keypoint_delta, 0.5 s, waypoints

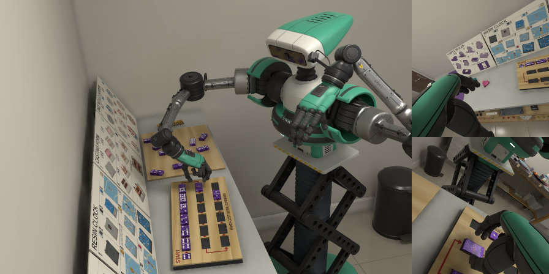R -98 930 1453, 3 100 2, 100 -3 4, 36, tips 14 21 124, 24 72 125, 7 73 126, -10 41 63, -22 39 57. L 235 573 1091, -3 100 -1, 83 3 55, 96, tips 15 12 123, 21 -106 124, 4 -106 125, -13 -107 122, -28 -104 102. Base. Camera 992, -3 46 89, 100 7 0

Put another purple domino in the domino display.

R466496576511500523489501468t500500500i500500500m500500500r500500502l501500503 L500500501 B500500500
